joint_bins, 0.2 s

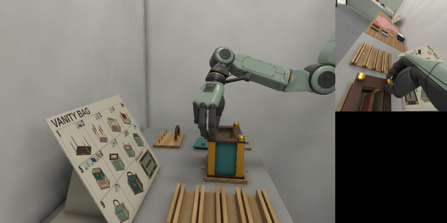R joints -8 22 85 32 -88 -56, 626 198 156, 0 0 -100, 36 93 0, 12, tips 19 40 148, 31 72 150, 8 70 149, -13 50 69. Torso joints 784. Base. Camera 616 1001 373, 18 -97 -18, -98 -18 -1

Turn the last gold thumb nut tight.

121 114 150 102 149 185 1 128 128 128 128 128 128 128 128 128 128 128 127 128 128 128 128
